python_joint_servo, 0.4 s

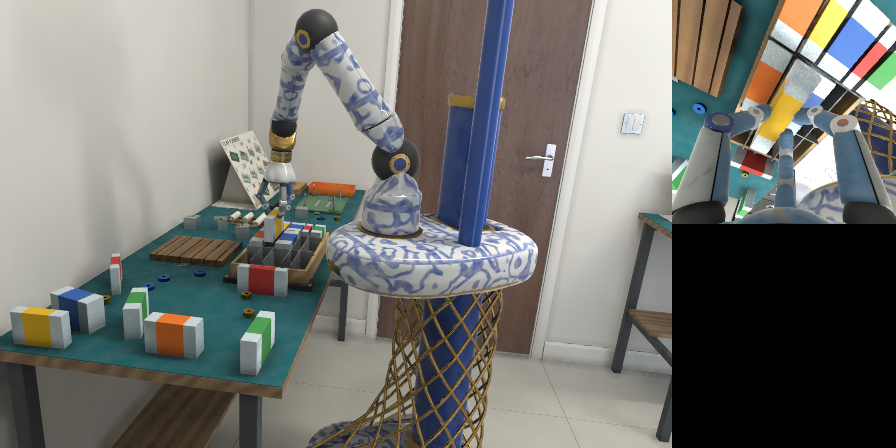R joints 21 32 -51 125 43 40 112, 227 -338 948, 5 -2 -100, -82 58 -5, 27, tips 0 -25 147, 16 12 145, -16 13 145. Torso joints 591. Base. Camera 732 1012 1342, -44 -85 -28, -89 45 5
arm.servo_j([0.375, 0.552, -0.897, 2.183, 0.757, 0.697, 1.954])
arm.gripper.move(0.027)
arm.move_thumb(0.000, -0.025, 0.147)
arm.move_index(0.016, 0.012, 0.145)
arm.move_middle(-0.016, 0.013, 0.145)
torso.move(0.591)
base.move(0.000, 0.000, 0.000)

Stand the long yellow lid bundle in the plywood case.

arm.servo_j([0.425, 0.593, -0.837, 2.190, 0.822, 0.654, 1.899])
arm.gripper.move(0.013)
arm.move_thumb(0.000, -0.014, 0.143)
arm.move_index(0.011, 0.006, 0.142)
arm.move_middle(-0.011, 0.006, 0.143)
